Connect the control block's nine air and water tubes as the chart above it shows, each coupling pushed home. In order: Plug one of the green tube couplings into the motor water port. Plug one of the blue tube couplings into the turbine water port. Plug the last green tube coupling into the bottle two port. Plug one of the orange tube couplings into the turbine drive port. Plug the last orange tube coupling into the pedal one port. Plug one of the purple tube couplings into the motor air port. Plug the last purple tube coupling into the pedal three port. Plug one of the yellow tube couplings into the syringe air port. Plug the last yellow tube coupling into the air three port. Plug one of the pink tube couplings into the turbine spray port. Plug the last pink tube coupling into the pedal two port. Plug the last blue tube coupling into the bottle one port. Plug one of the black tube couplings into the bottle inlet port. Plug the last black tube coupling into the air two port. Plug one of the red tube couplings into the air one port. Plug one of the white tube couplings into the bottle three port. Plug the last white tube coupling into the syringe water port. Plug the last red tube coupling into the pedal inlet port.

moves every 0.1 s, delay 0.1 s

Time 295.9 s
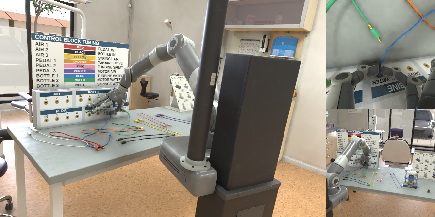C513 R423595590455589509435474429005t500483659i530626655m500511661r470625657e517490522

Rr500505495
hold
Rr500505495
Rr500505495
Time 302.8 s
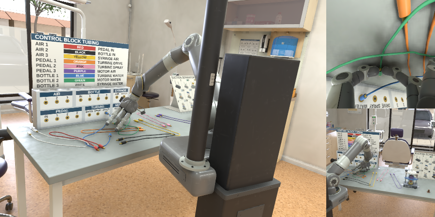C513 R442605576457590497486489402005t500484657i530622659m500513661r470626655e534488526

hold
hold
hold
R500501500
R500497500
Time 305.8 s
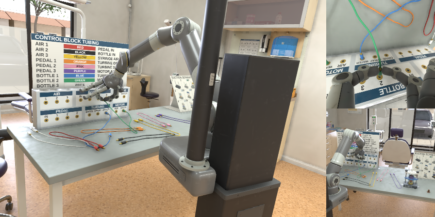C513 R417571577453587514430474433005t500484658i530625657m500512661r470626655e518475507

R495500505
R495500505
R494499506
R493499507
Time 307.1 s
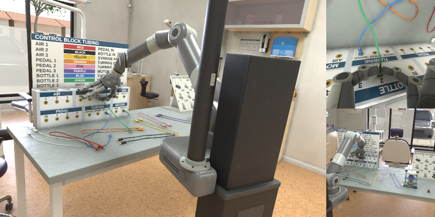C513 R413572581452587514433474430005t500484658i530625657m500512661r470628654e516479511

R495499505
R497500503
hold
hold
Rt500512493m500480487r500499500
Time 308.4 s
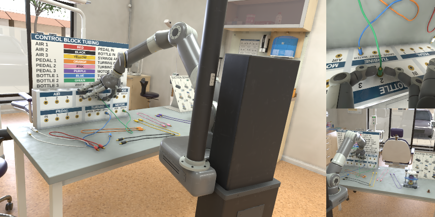C513 R413572581452586514433474430019t500478658i530625657m500521661r470628654e516479511

Rt500499500
Rm500500499r500495504
R499497502r500495504
R502494500r500495504
R509490496r500496504e500488487
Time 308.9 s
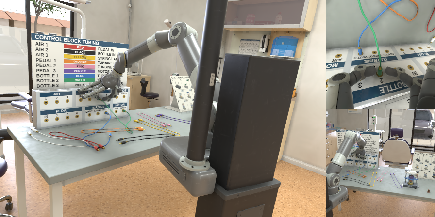C513 R413571581452587514433474430021t500477658i530625657m500521660r470626656e517478510

R517487490498507499500r500495504e505481480
R526488479499514499500r500499501e510472466
R533492472500522498500r500501499
R533494471501525497500r500504497
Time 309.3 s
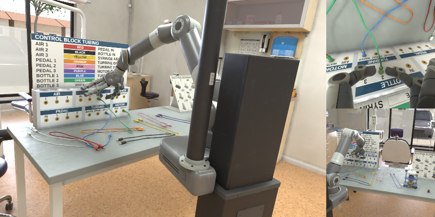C513 R422567575455587521423474442021t500477658i530625657m500521660r470621659e521466496

R529497475501526497500
R528499478500527497500
R528498480500527496500
R529498481500527496500
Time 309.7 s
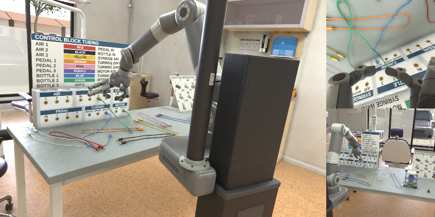C513 R436565564470588536405477477021t500477658i530625657m500521660r470625657e520458477

R529499482500528496500
R533499487500532496500
R539499492499537495500
R543500497498541495500
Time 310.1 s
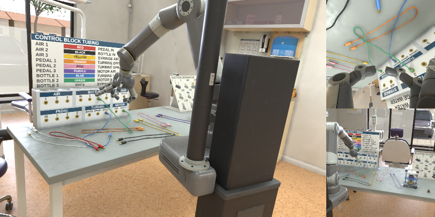C513 R454565558497589545406482529021t500477658i530625657m500521660r470625657e520456468

R544501501498542495500
R539507503498538496500
R532518503498530497500
R521532502498520497500
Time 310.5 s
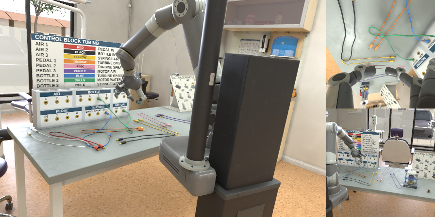C513 R470567559522590537432486572021t500477658i530625657m500521660r470625657e514459470

R510546501499510498500
R503550500
R501546500
R500534500500500500500
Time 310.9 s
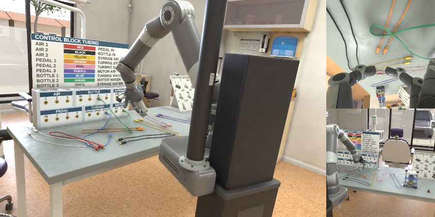C513 R474589559529590533443489581021t500477658i530625657m500521660r470625657e503466476

R500521500
R500509500
hold
hold
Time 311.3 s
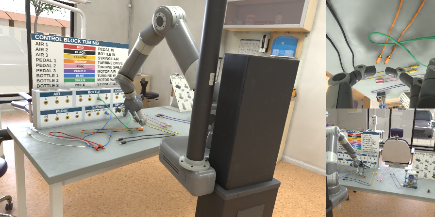C513 R474594559529590533443489582021t500477658i530625657m500521660r470625657e500468477

R500501499t500501500
R499506499500503500500t500501499m500498499r500499500
R498511499500506500500t500504498i500497502m500493497r500497503
R498517499500509500500t500501499i500499500m500498499r500500499
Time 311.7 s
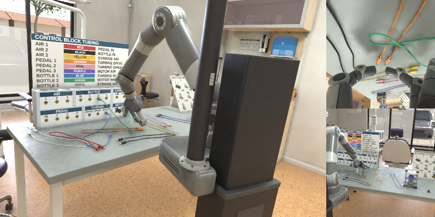C513 R474597559530590531447489584018t500478657i530624658m500519659r470624658e498470478

R498521499500509500500t500505498i500498502m500494497r500496504
R498519500500506501500t500500501i500502498m500500501r500500499
R499514500t500503499i500496504m500495499r500499500
R501508500t500498502i500501499m500503503r500504496
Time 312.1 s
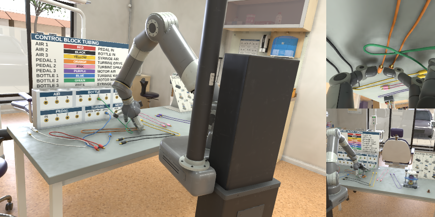C513 R473605558533590528455489589012t500480657i530621660m500516658r470621660e493475481

R501504500500500500500i500505496
R500503500i500505496
Rt500497503
Rt500496503
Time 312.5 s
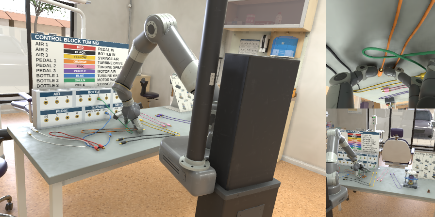C513 R473605558533590528455489589014t500481656i530625657m500518660r470624657e493475482

Rm500502500
Rt500495504
Ri500502498
Rt500498504m500498500
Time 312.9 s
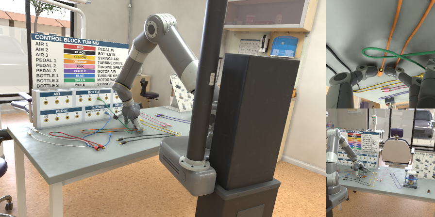C513 R473605558533590528455489589015t500481656i530623659m500519660r470624657e493475482

Rt500503502i500502498m500495500
hold
Rm500495500
Rt500502501m500495500
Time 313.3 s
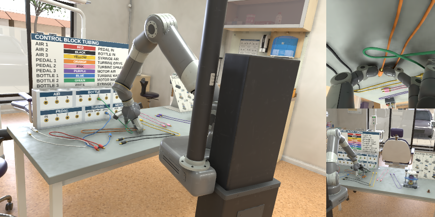C513 R473605558533590528455489589009t500484656i530622659m500515660r470624657e493475482

Rt500502502m500495500
Rt500498501m500498499
Rt500504498i500499500m500488493r500496504
Rt500510494i500496503m500480486r500493506
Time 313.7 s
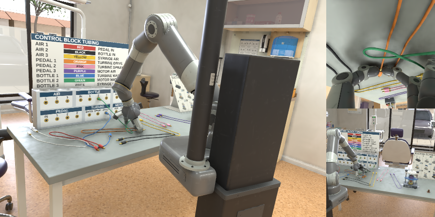C513 R473605558533590528455489589006t500484656i530622659m500513661r470624657e493475482

Rt500513493i500493506m500476483
Rt500514493i500493505m500474483r500492506
Ri500493505r500492506
Ri500492505r500492506
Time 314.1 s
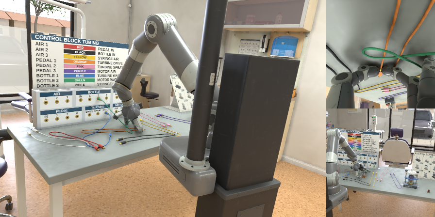C513 R473605558532590528455488589005t500484656i530616665m500513661r470615665e493475481

Rt500515492i500492506m500474482r500492505
Rr500492505
Ri500492505r500492505
Ri500509492r500514490
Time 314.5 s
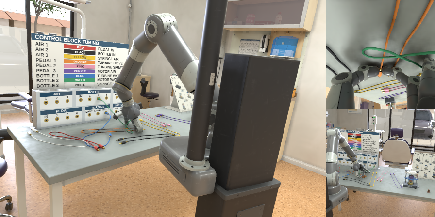C513 R473605558532590529455488589005t500485656i530614666m500513661r470605671e493475481

Ri500508493r500514490
Rt500514492i500513488r500514490
Ri500508493r500511490
Ri500503498
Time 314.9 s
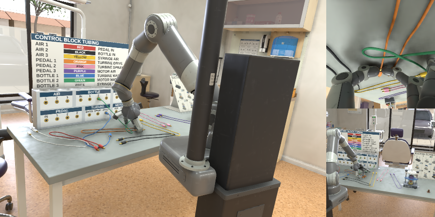C513 R473605558533590528455488589005t500485656i530624657m500513661r470619662e493475481

Ri500498502
Ri500499501r500503498
hold
hold
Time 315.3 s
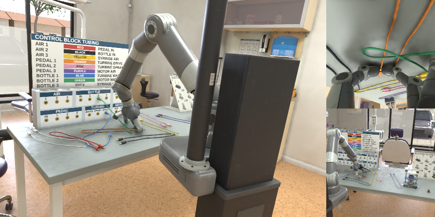C513 R473605558533590528455488589005t500485656i530625657m500513661r470627655e492475481

hold
R501501500
R501496500
R501485500
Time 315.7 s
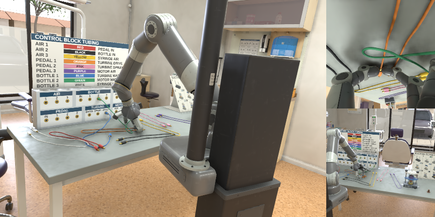C513 R473605558533590528455489589005t500485657i530625656m500513661r470626655e493475481

R501472500
R499461500500499500500
R496455499500496500500
R489460498500487500500
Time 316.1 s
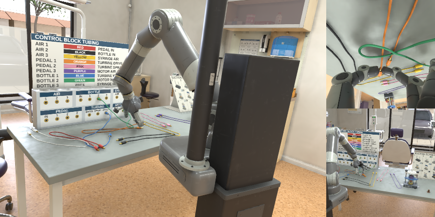C513 R473591558532590529454488588005t500484657i530625656m500513661r470626656e501467477

R481471497500477499500
R472486496500467499500
R465496494500459499500
R462499493500455500500
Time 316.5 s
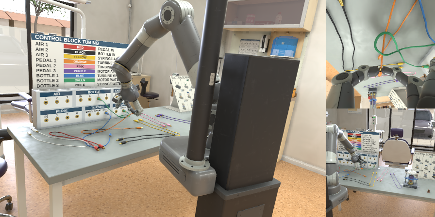C513 R462581557518590539422489562005t500484657i530626656m500512661r470626656e508462472

R462500493500455501500
R463500494500456501500
R465500495500458501500
R467500495500462501500
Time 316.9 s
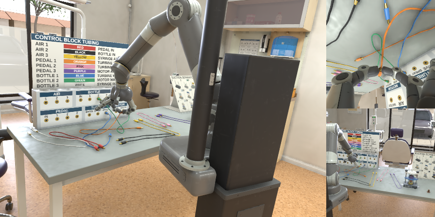C513 R445581553490590542401490498005t500484657i530626656m500512661r470626656e514460475

R470500496500465501500
R471502497500466501500
R469508501500468502500
R468515506499471502500
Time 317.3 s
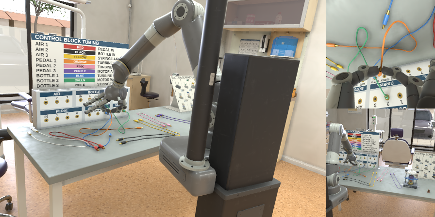C513 R431581551470590531416490447005t500484657i530626656m500512661r470626656e518462485

R470523514499481501500
R474528520499492501500
R479525519
R485517516500499501500
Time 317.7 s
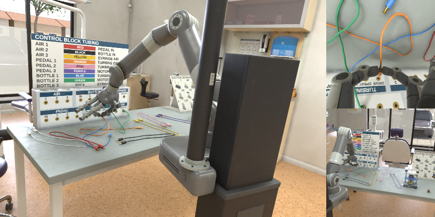C513 R417593558463590522431489428005t500484657i530626656m500512661r470626656e512473500

R491508511
R495504506
R498501502500501501500
hold
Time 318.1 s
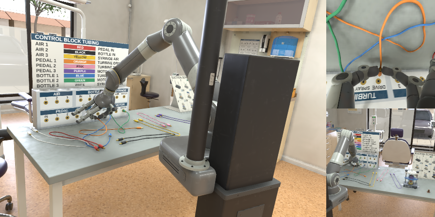C513 R414595561462590522432489428005t500484657i530626656m500512661r470626656e509476503

hold
hold
R498500503
R495500506
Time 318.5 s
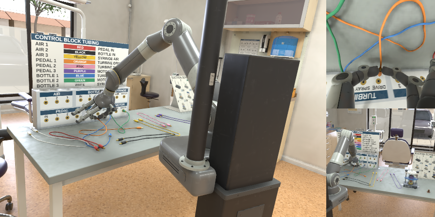C513 R414595561462590522431489428005t500484657i530626656m500512661r470626656e509476504

R491500510500499500500
R489499512
R490500512
R490499511500499500500
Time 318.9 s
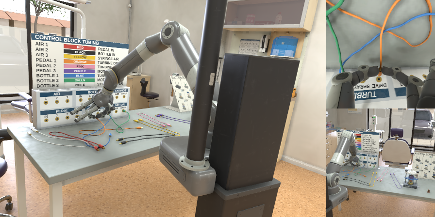C513 R410595566462590522432489428005t500484657i530626656m500512661r470626656e507480507

R492501508
R494501506
R495501505
R495500505
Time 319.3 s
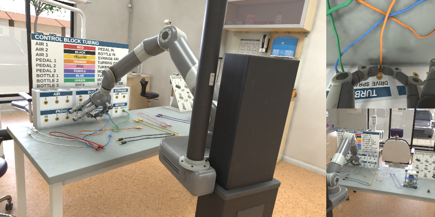C513 R406595569462590521432489427005t500484657i530626656m500512661r470626656e505484509

R495499506
R494499507
R493499508
R493498509
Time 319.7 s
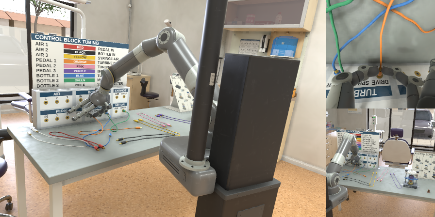C513 R405595571462590521432488427005t500484657i530626656m500512661r470626656e504485510

R493498509
R493499509
hold
hold
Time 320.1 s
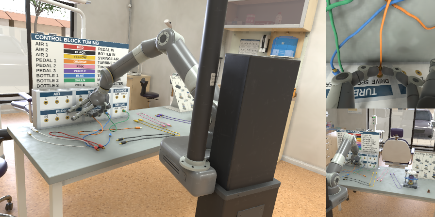C513 R404595572462590521432488427005t500484658i530626656m500512661r470626655e503486510

Rr500501498
Rr500505495
Rt500503499i500499501m500486491r500501499
R497500504t500496500m500506499r500501500
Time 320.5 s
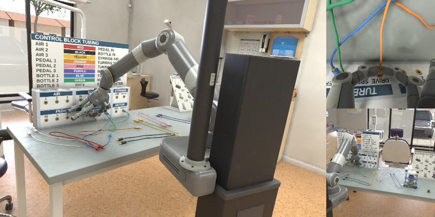C513 R403595572461590522433488427005t500483658i530625656m500512660r470628654e503486511

R499500502m500507499
R500501501t500496500m500508500r500498501
R501500500r500499501
Rm500500501r500499501
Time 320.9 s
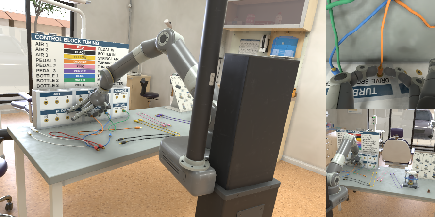C513 R403595572461589522433488427016t500480658i530625657m500519660r470626656e504486511

R500500501r500499501
R501500499m500498500r500499500
R503500497
R505501496t500500501r500499500
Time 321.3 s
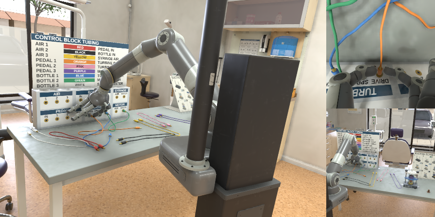C513 R404595571461590522433489427015t500479658i530625657m500518660r470622659e504485510

R505502495t500501501r500503497
R503502496
R501502498t500502500r500505496
R500502500r500505496
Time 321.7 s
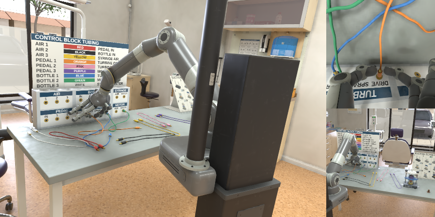C513 R405596570462590522432489427014t500480658i530625657m500518660r470621660e504484509

hold
Rr500501499
Rr500501499
Rt500502499m500498500
Rt500505499m500495500
hold
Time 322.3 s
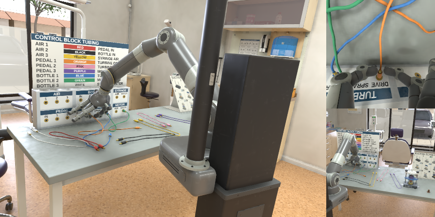C513 R405596570462590522432489427009t500483658i530625657m500515660r470623658e504485509

Rt500504500m500495500
Rt500504500m500495500
Rt500499500m500495500
Rt500504498i500498502m500492496r500500499
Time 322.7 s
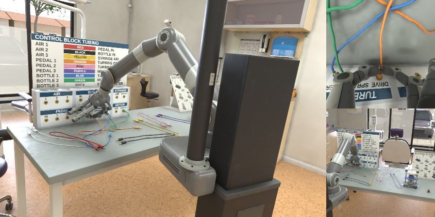C513 R405596570462590522432489427003t500485658i530625657m500512661r470623658e504485509

Rt500511493i500493505m500483489r500497502
Rt500517489i500493506m500476482r500494505
R500500500i500492506m500475482r500493505
Rt500516490i500492506r500494504
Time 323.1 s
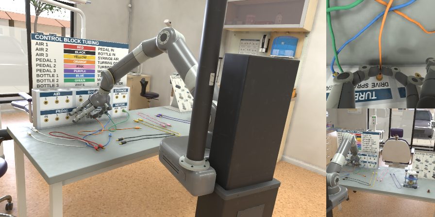C513 R405597570462590521432489427000t500486658i530618663m500510660r470614666e504485510

Ri500492506r500496503
Rt500516490i500492505r500499500
Ri500492505
Ri500492505r500501499
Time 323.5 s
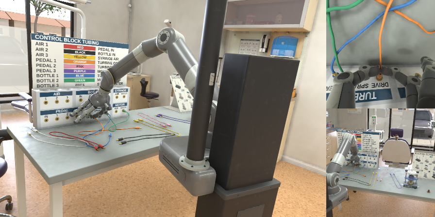C513 R405597570462590521432489427000t500486658i530607670m500510660r470604673e504485510

Ri500492505
R500498500i500492505
hold
hold
